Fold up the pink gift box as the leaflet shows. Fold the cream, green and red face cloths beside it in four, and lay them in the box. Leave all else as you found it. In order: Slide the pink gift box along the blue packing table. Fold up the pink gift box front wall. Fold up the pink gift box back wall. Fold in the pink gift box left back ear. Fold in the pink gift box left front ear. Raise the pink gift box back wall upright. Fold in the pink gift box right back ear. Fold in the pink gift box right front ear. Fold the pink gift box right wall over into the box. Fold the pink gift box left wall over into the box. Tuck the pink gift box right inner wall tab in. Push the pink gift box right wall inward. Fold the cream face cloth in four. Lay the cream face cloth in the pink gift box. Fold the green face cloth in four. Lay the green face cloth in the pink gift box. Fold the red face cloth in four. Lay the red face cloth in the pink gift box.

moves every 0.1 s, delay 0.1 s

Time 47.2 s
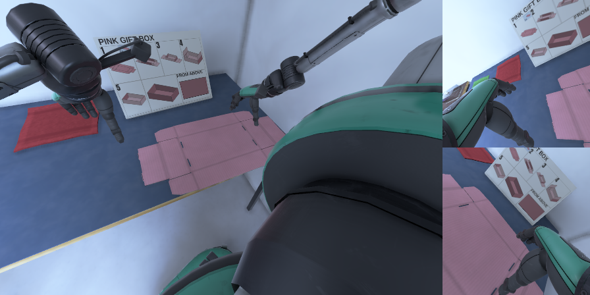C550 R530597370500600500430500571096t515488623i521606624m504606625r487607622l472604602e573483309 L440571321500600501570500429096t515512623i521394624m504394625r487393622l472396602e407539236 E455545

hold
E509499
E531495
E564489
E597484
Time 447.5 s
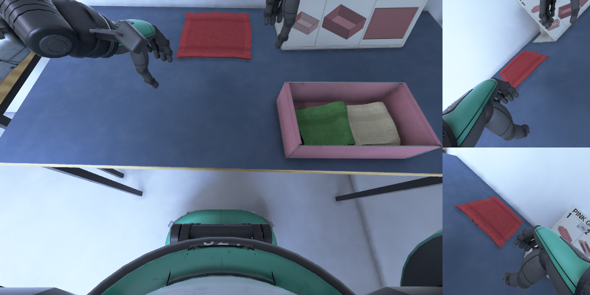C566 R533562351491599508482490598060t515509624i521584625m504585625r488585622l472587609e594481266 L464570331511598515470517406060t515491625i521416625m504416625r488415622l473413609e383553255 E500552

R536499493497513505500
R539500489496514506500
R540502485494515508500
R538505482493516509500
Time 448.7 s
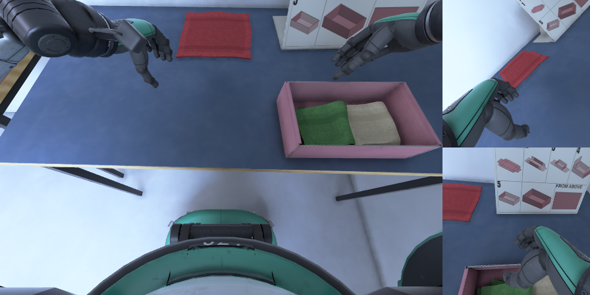C566 R570569330451587500539522589060t515509624i521584625m504585625r488585622l472587609e627512233 L464570331511598515470517406060t515491625i521416625m504416625r488415622l473413609e383553255 E500552

R505506502500503504500e506538495
R496507503501500504500e503538502
R487506505501497504500e500538507 Le500500500
R480505507501495503500e497537514
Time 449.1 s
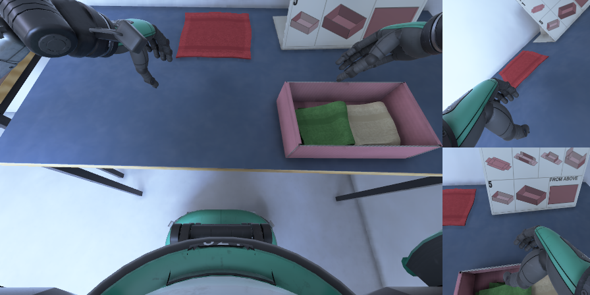C566 R571572331445584502540524589060t515509624i521584625m504585625r488585622l472587609e628528232 L464570331511598515470517406060t515491625i521416625m504416625r488415622l473413609e383553255 E500552

R473501512503492501500e494535522
R471498515504489498500e491530527
R471495516505488495500e489523530
R469491517507487493500e487516533
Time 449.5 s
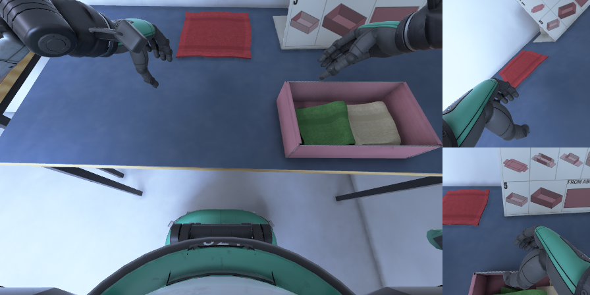C566 R561572335445583499530521593060t515509624i521584625m504585625r488585622l472587609e626539240 L464570331511598515470517406060t515491625i521416625m504416625r488415622l473413609e383553255 E500552

R467490516507486492500e486511534
R466488515507486491500e485506534
R466486514507486490500e484501534
R467485512507486489500e483497532
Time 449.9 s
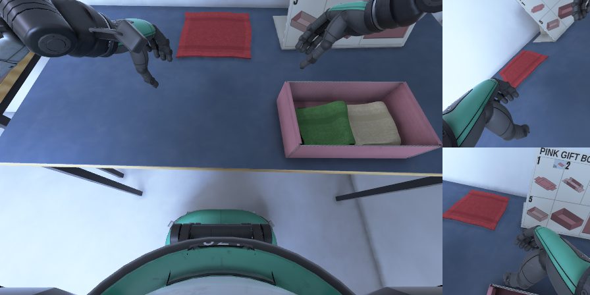C566 R546568342457590497509508599060t515509624i521584625m504585625r488585622l472587609e618544258 L464570331510598515470517406060t515491625i521416625m504416625r488415622l473413609e383553255 E500552

R469485510507488489500e483493530
R471485508507489489500e484490527
R474486506507490489500e485489524
R478485506507491489500e486488521
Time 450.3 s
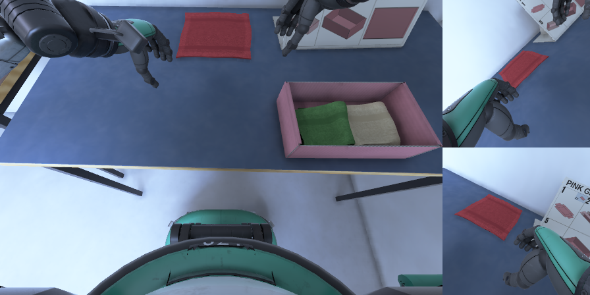C566 R534562347473596500492498600060t515509624i521584625m504585625r488585622l472587609e611540270 L464570331510598515470517406060t515491625i521416625m504416625r488415622l473413609e383553255 E500552

R481487504506492490500e487488518
R484489503505493491500e489489514
R487490503505495493500e490490511
R490491502504496494500e493492508
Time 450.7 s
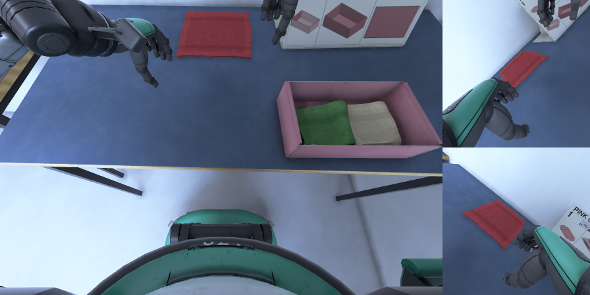C566 R526557349487599506479492598060t515509624i521584625m504585625r488585622l472587609e606535277 L464570331511598515470517406060t515491625i521416625m504416625r488415622l473413609e383552255 E500552

R493495501503497496500e495494506
R496497500
R499498500500500499500
hold
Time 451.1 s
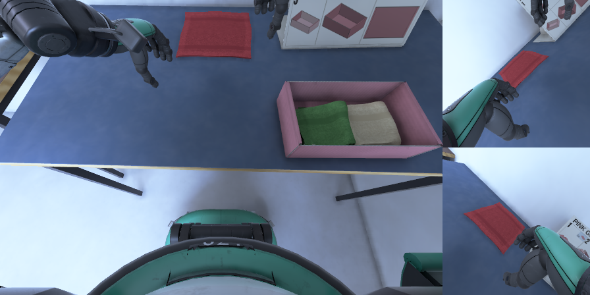C567 R524555349492599509476490596060t515509624i521584625m504585625r488585622l472587609e604533278 L464570330511598515470517406060t515491625i521416625m504416625r488415622l473413609e383552255 E500552

R500500500500500500500
hold
hold
B505501500
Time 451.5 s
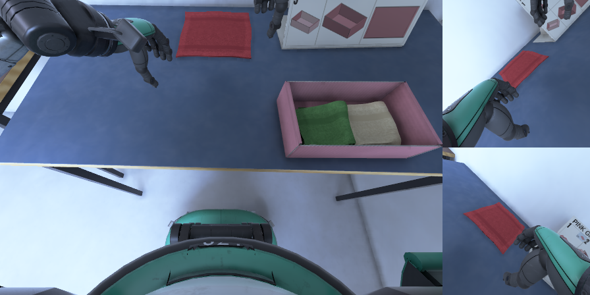C566 R524555350492599509476490596060t515509624i521584625m504585625r488585622l472587609e604534279 L464570331511598515470517406060t515491625i521416625m504416625r488415622l473413609e383552255 E500552

B513503501
B521505501
B526506501
R499501502 B526506501
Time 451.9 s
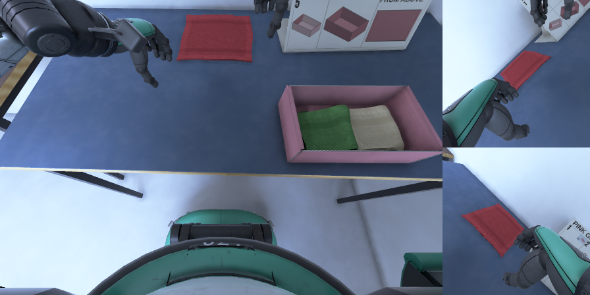C566 R524555350492599509476490596060t515509624i521584625m504585625r488585622l472587609e604534281 L464570331510598515470517406060t515491625i521416625m504416625r488415622l473413609e383553257 E500552

B521505502
B512503501
hold
hold
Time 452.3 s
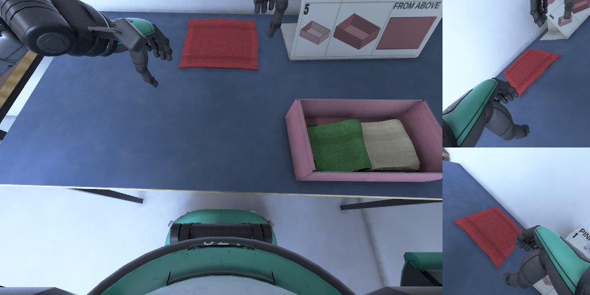C567 R524555349492599508476490597060t515509624i521584625m504585625r488585622l472587609e604533278 L464570330511598514470517406060t515491625i521416625m504416625r488415622l473413609e384552255 E500552

hold
hold
hold
hold
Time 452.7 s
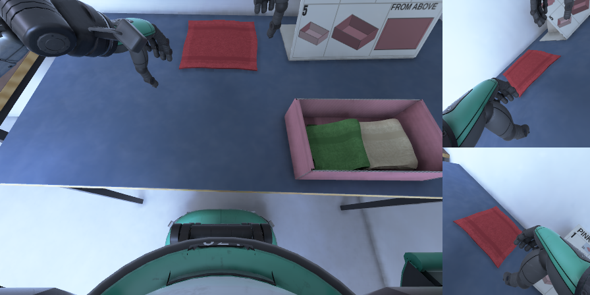C566 R524555350492599509476490597060t515509624i521584625m504585625r488585622l472587609e604534279 L464570331511598515470517406060t515491625i521416625m504416625r488415622l473413609e383552255 E500552

hold
hold
R501507509500501500500 L504501516499498500500
R501515518499502500500 L508504533498497501500
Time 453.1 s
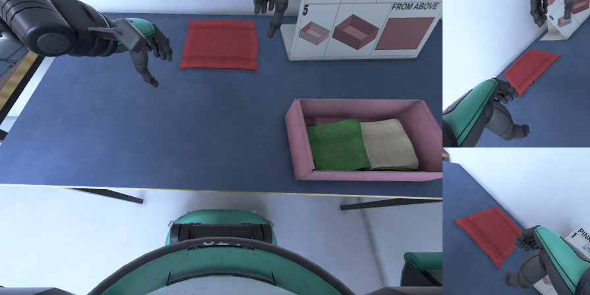C566 R524555350492599509476490596060t515509624i521584625m504585625r488585622l472587609e604534279 L464570331511598515470517406060t515491625i521416625m504416625r488415622l473413609e383552255 E500552

R501520523 L510505541497497501500
R502519523499502500500 L510504541497496501500
R502518522 L509503540498496501500
R502517521500502499500 L509503539498496501500
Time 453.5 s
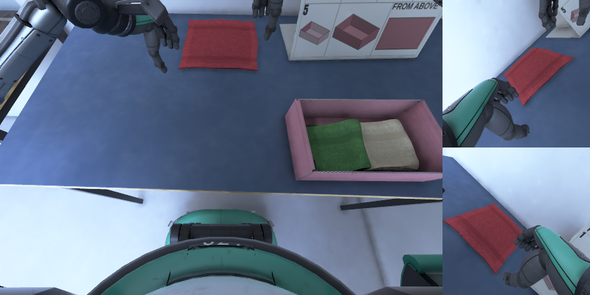C567 R524563359493599507479492597060t515509624i521584625m504585625r488585622l472587609e600537282 L468572348509599510475512404060t515491625i521416625m504416625r488415622l473413609e397557270 E500552

R501518521500502499500 L509503540498496501500
R501518522500502500500 L510504541499496501500
R502519522500502500500 L509504541499496501500
R502517520499502500500 L509503537498497501500
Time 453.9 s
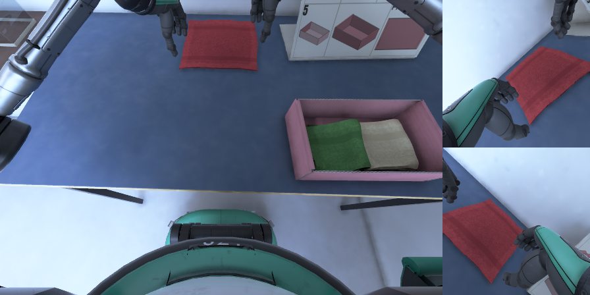C566 R525571369493600506481492598060t515509624i521584625m504585625r488585622l472587609e595540285 L472574365507600507480508402060t515491625i521416625m504416625r488415622l473413609e409557281 E500552

R501510512 L505501523
R500502504 L502500508501499500500
hold
hold
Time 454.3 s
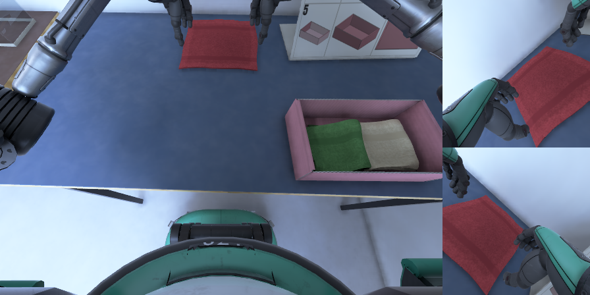C567 R525575373494600505482494598060t515509624i521584625m504585625r488585622l472587609e592541286 L474575373506600506482507402060t515491625i521416625m504416625r488415622l473413609e414555284 E500552

hold
hold
R500507513499502500500e491498506 L501505511499500500500e505495505
R499514526498503500500e480499511 L501510522498501500500
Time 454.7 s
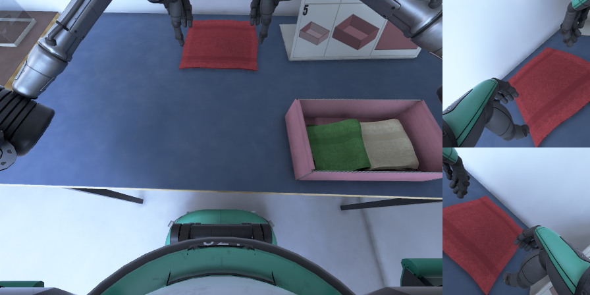C566 R525575374494600506483493598060t515509624i521584625m504585625r488585622l472587609e591540287 L474575374506600506482507402060t515491625i521416625m504416625r488415622l473413609e415555285 E500552

R499518532498504499500 L502512528
R499519531498504499500 L502513528499501500500
R499516523 L502512527499501501500
R500514515500501500500 L502512525499501501500
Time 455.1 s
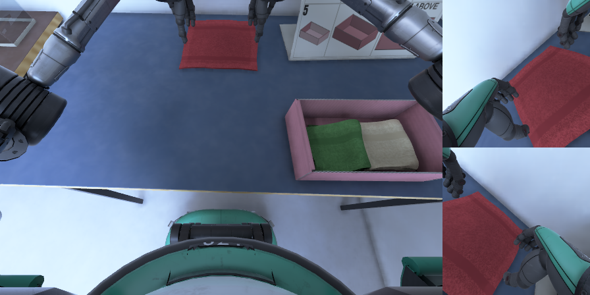C567 R525582386495600502488497599060t515509624i521584625m504585625r488585622l472587609e580541292 L475580385506600503481504402060t515491625i521416625m504416625r488415622l473413609e424551290 E500552

R500513509500501500500 L502512518
R500512506 L501512510
R499509504 L500513506
R499508503 L500513505
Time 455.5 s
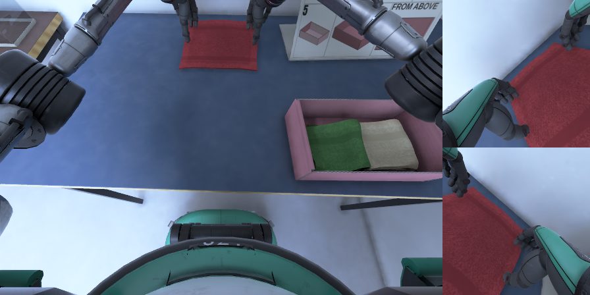C566 R525588390495600502489498599060t515509624i521584625m504585625r488585622l472587609e576543293 L475586392505600502480503402060t515491625i521416625m504416625r488415622l473413609e430550292 E500552

R500506502 L501510503
R500505500 L500506501500500500500
R500504499 L500504499
R500504499 L500504499
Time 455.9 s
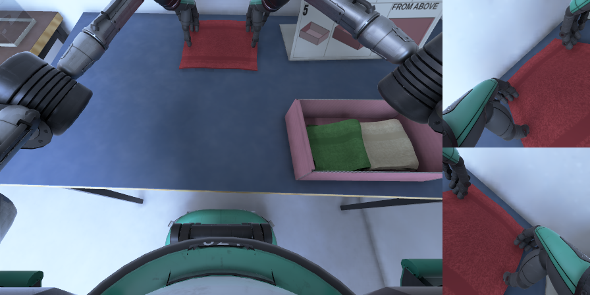C566 R525590391495600502489497599060t515509624i521584625m504585625r488585622l472587609e575544293 L475590393505600502480503402060t515491625i521416625m504416625r488415622l473413609e431551292 E500552

R500504500 L500504500
R500504500 L500504500
hold
Lt500499500
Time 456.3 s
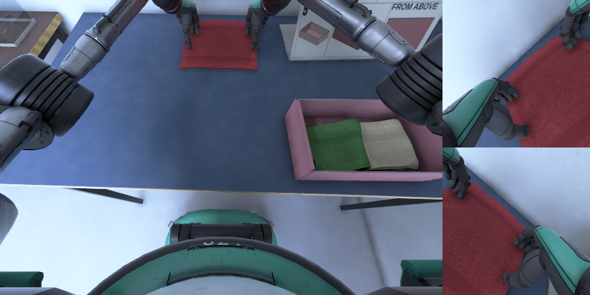C566 R525592391495600502489497599060t515509624i521584625m504585625r488585622l472587609e575544293 L475591393505600502480503402060t515491625i521416625m504416625r488415622l473413609e431552292 E500552

L500502500
hold
Rt500504500i500497500m500497500r500497500l500497500 Lt500497500i500503500m500502501r500502500l500503500
R500502500t500506500i500495500m500495500r500495500l500495500 L500502500t500495500i500505500m500505500r500505500l500505500
R500503500i500495500m500495500l500495500 Ll500505500
Rt500505500i500495500m500495500r500495500l500495500 L500503500t500495500i500505500m500505500r500505500l500505500
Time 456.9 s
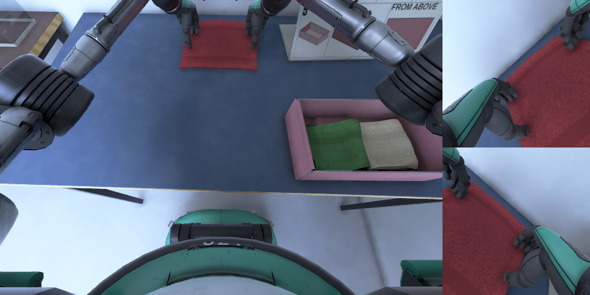C566 R525592391495600502489497599054t515512624i521581625m504582625r488581622l472583609e575544293 L475591393505600502480503402056t515490625i521419625m504419625r488418622l473417609e432552292 E500552

Rt500505500i500495500m500495500r500495500l500495500 Lt500496500i500505500m500505500r500505500l500505500
Ri500495500m500495500r500495500l500495500 Lt500496500i500505500m500505500r500505500l500505500
Rt500505500i500495500m500495500r500495500l500495500 Lt500495500i500505500m500505500r500505500l500505500
Ri500495500m500495500r500495500l500495500 Lt500495500i500505500m500505500r500506500l500505500
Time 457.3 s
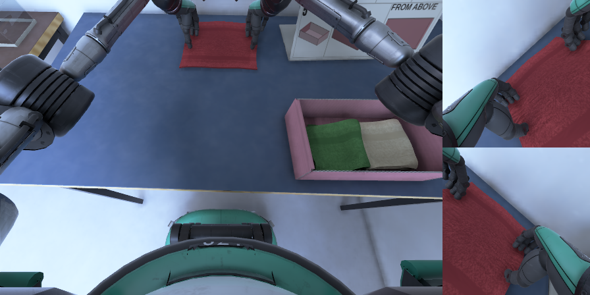C566 R525592391495600502489497599046t515514624i521574625m504576625r488575622l472576609e575544293 L476592393505600502480503402048t515488625i521425626m504424625r488424622l473424609e432552292 E500552

Rt500505500i500495500m500495500r500494500l500495500 Lt500495500i500505500m500505500r500506500l500505500
Rt500505500i500495500m500495500r500494500l500495500 Lt500495500i500506500m500505500r500506500l500505500
Rt500505500i500495500m500495500r500494500l500495500 Lt500494500i500506500m500505500r500506500l500505500
Rt500505500i500495500m500495500r500494500l500495500 Lt500494500i500506500m500505500r500506500l500505500
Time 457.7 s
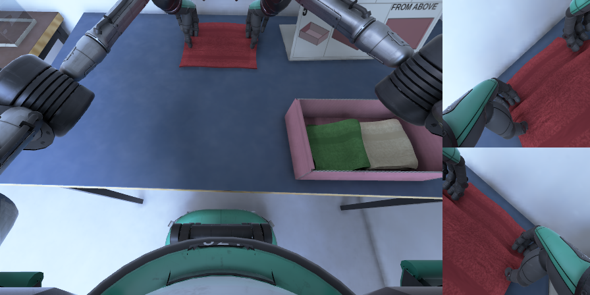C566 R525592391495600502489497599038t515517624i521569625m504571625r488569622l472571609e575544293 L476591393505600502480503402040t515485625i521430626m504429625r488431622l473429609e432552292 E500552

Rt500505500i500495500m500495500r500494500l500495500 Lt500494500i500506500m500505500r500506500l500505500
Rt500506500i500495500m500495500r500494500l500495500 Lt500493500i500506500m500505500r500506500l500505500
Rt500506500i500495500m500495500r500494500l500495500 Lt500493499i500506499m500505500r500506500l500505500
Rt500506500i500494500m500495500r500494500l500495500 Lt500493499i500507499m500505500r500506499l500505500
